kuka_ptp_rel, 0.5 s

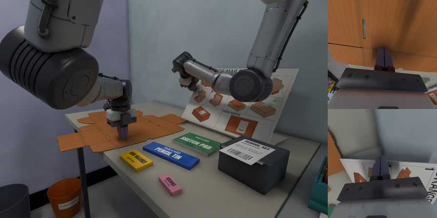R joints 6 -6 6 104 -46 -92 -17, 451 -353 164, 14 -66 -74, -4 -75 66, 0. L joints 28 15 -59 78 33 -81 42, 448 70 15, 0 -3 -100, -12 -99 3, 0. Torso joints 499. Base. Camera -85 368 260, 70 -67 -23, -69 -72 1

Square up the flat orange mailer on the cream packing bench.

R: PTP_REL {A1 0.14, A2 -3.35, A3 -2.51, A4 -0.37, A5 -4.51, A6 -2.26, A7 3.10}
R: GRIP(5.0)
L: PTP_REL {A1 3.35, A2 -7.17, A3 -0.77, A4 -0.32, A5 -2.90, A6 -4.83, A7 4.33}
L: GRIP(5.0)
